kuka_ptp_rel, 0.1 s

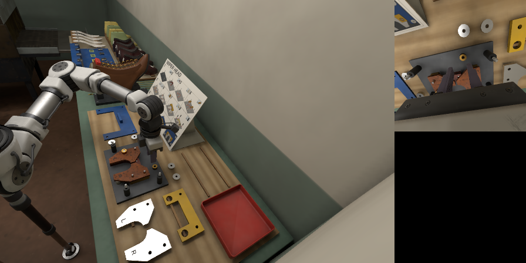R joints -68 106 79 121 71 91 -61, 636 30 93, 0 0 -100, 10 -99 0, 32. Torso joints 571. Base. Camera 533 -443 649, 39 65 -65, 91 -40 15

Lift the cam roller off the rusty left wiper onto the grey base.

PTP_REL {A1 -3.50, A2 -0.17, A3 -1.80, A4 1.81, A5 -0.99, A6 0.82, A7 1.27}
